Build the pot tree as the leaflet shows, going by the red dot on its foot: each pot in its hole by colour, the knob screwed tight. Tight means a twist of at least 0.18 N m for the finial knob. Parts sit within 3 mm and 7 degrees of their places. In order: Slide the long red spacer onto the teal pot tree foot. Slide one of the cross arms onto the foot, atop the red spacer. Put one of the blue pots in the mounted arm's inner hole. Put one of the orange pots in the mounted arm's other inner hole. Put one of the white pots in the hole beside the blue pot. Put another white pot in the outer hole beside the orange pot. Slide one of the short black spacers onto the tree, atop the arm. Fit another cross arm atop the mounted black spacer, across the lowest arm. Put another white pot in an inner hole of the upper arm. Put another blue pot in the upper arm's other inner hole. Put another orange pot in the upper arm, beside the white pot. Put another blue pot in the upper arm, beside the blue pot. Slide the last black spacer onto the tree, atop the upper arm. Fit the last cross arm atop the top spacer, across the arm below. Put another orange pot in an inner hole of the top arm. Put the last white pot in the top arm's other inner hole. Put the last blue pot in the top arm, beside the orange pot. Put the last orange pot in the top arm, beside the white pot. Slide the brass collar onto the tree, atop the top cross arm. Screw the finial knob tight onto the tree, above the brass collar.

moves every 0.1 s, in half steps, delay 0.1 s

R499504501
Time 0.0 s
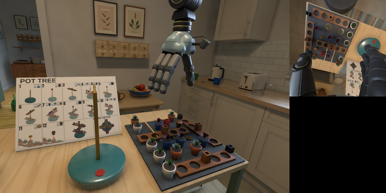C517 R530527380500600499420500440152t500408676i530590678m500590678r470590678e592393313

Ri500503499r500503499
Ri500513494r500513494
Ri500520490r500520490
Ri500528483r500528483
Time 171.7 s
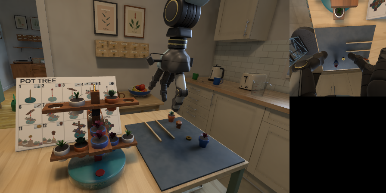C517 R530543374499600503471496596064t500456676i530625657m500542678r470623659e570395303

R589554533
R589554533
R590554534
R590554534
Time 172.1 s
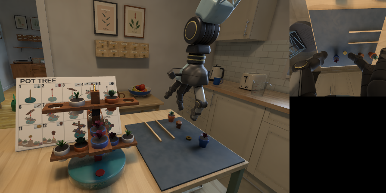C517 R549554380499600503471497596064t500455676i530625657m500542678r470623659e574397312

R589556533
R585558532
R569560527
R554558520
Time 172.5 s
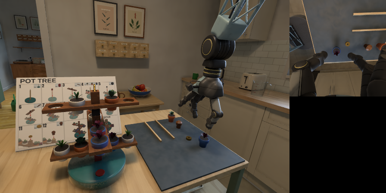C517 R567566386499600503471497596064t500455676i530625657m500542678r470623659e579402324

R531548511
R513540507
R501528504
R499518504
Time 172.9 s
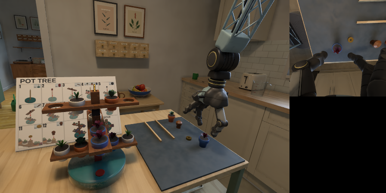C517 R571574387499600503471497596064t500455676i530625657m500542678r470623659e579406331

R499508501
hold
R499504501
hold
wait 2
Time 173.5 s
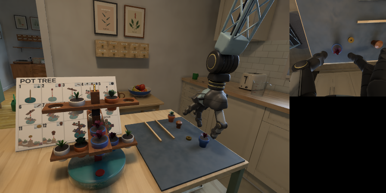C517 R571575387499600503471496596064t500455676i530625657m500542678r470623659e579407331

R497526500t500503500m500496500r500502498
R496550499501500501500t500505500m500495500
R496558501m500495500
R497546503t500505500m500495500
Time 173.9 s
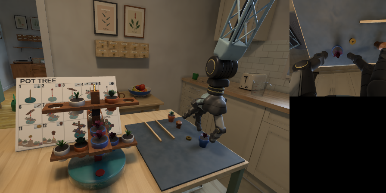C517 R571582387499600504471496596056t500459676i530625657m500538678r470622659e578411336

R499532501t500505500m500494500
R499520501t500505500m500494500
R499510501t500505500m500494500
Rt500505500m500494500
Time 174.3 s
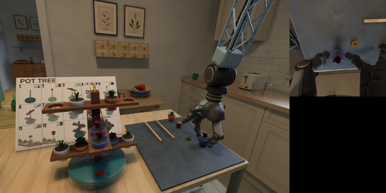C517 R571587387499600504471496596045t500464676i530625657m500532678r470622660e578414340

Rt500505500m500494500
Rt500505500m500494500
R499500504t500502499i500499500m500496498r500502498
R497496503t500505499i500497503m500491497r500499500
R497486503t500508497i500493506m500486495r500495504
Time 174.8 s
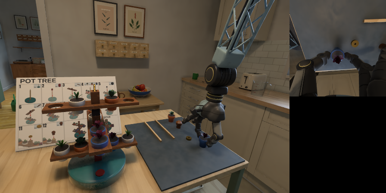C517 R571586387499600504471496596040t500466676i530624658m500529678r470621660e578413339

R494474500i500492506r500493506
R482454496t500509497i500491507r500494505
R463440491t500509498i500492506m500486496r500495503
R442430484r500496503
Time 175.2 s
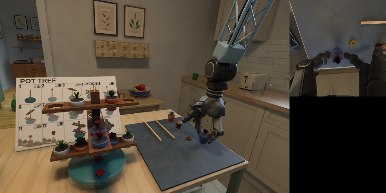C517 R568578386498600504471495596038t500467675i530611668m500528678r470612667e577407331

R428426481499498499500i500499501r500498501
R424426480e483450407
R421426480499496499500
R421426477r500497502
